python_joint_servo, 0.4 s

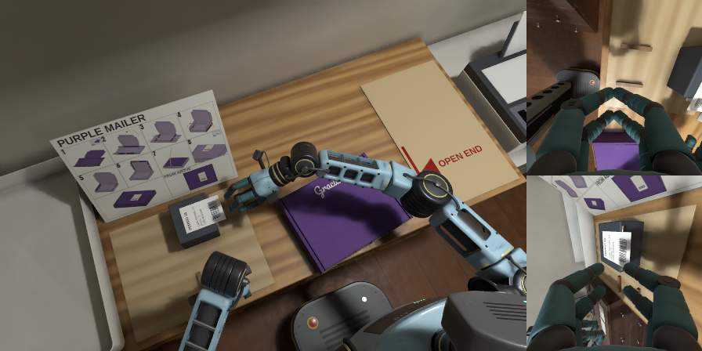R joints 87 -9 -77 51 -68 51 -40, 524 262 145, 1 83 -56, -1 -56 -83, 25, tips 19 -21 131, 19 20 131, -19 21 131, -19 -20 131. L joints 117 88 -88 127 -71 113 50, 327 341 158, 0 1 -100, 99 11 0, 0, tips 19 6 131, 19 -7 131, -19 -7 131, -19 6 131. Torso joints 547. Base. Camera 232 300 1030, 35 -14 -93, -38 -92 0
right.servo_j([1.522, -0.156, -1.342, 0.885, -1.189, 0.893, -0.694])
right.gripper.move(0.025)
right.move_thumb(0.019, -0.021, 0.131)
right.move_index(0.019, 0.020, 0.131)
right.move_middle(-0.019, 0.021, 0.131)
right.move_ring(-0.019, -0.020, 0.131)
left.servo_j([2.050, 1.528, -1.530, 2.221, -1.232, 1.969, 0.867])
left.gripper.move(0.000)
left.move_thumb(0.019, 0.006, 0.131)
left.move_index(0.019, -0.007, 0.131)
left.move_middle(-0.019, -0.007, 0.131)
left.move_ring(-0.019, 0.006, 0.131)
torso.move(0.547)
base.move(0.000, 0.000, 0.000)

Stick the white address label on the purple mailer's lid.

right.servo_j([1.526, -0.135, -1.347, 0.928, -1.196, 0.882, -0.671])
right.move_index(0.019, 0.021, 0.131)
right.move_middle(-0.019, 0.020, 0.131)
left.servo_j([2.059, 1.534, -1.522, 2.239, -1.220, 1.976, 0.882])
left.move_thumb(0.019, 0.003, 0.130)
left.move_index(0.019, -0.003, 0.129)
left.move_middle(-0.019, -0.002, 0.129)
left.move_ring(-0.019, 0.002, 0.129)
base.move(0.032, 0.015, 0.000)
